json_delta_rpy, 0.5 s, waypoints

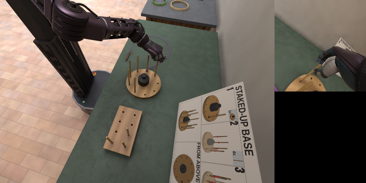R 585 -210 151, 26 -4 -96, 92 -30 27, 20, tips 13 23 104, 20 56 105, 5 56 105, -9 34 55, -19 34 49. Base. Camera 529 -703 628, -5 51 -86, 99 11 1

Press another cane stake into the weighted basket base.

{"arm": {"position": {"x": -16.2, "y": -50.1, "z": 58.2}, "rotation": {"roll": -0.4, "pitch": -0.4, "yaw": -3.9}, "grip": 0.24, "thumb": {"thumb_x": 0.1, "thumb_y": -0.1, "thumb_z": 0.0}, "index": {"index_x": -0.3, "index_y": 0.4, "index_z": -0.2}, "middle": {"middle_x": 0.0, "middle_y": -0.7, "middle_z": 0.1}, "ring": {"ring_x": 0.0, "ring_y": 0.1, "ring_z": -0.2}, "little": {"little_x": 0.6, "little_y": -1.1, "little_z": 0.6}}, "base": {"forward": -0.1, "left": -0.1, "turn_left": 0.0}}
